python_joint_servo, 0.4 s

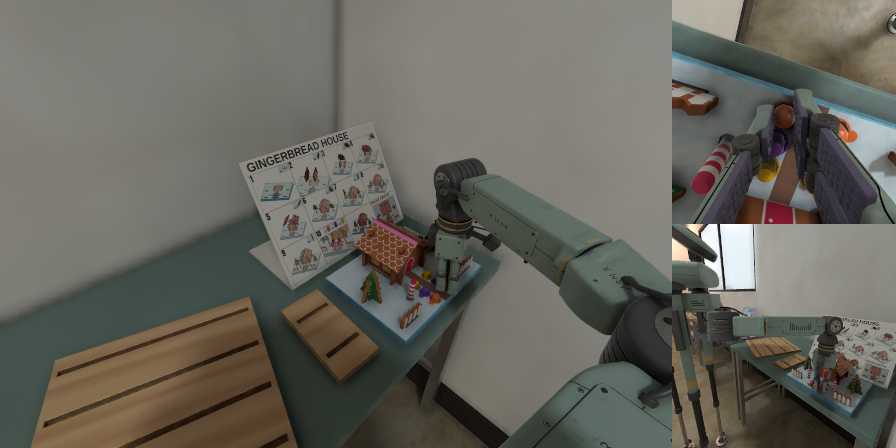R joints 81 103 -93 85 -82 93 136, 657 -374 42, -8 -9 -99, -74 67 0, 14. Torso joints 612. Base. Camera 242 -20 539, 80 -19 -57, -23 -97 0
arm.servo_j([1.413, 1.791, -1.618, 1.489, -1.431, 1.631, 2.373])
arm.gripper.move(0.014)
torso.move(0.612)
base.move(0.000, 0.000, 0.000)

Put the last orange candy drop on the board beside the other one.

arm.gripper.move(0.032)
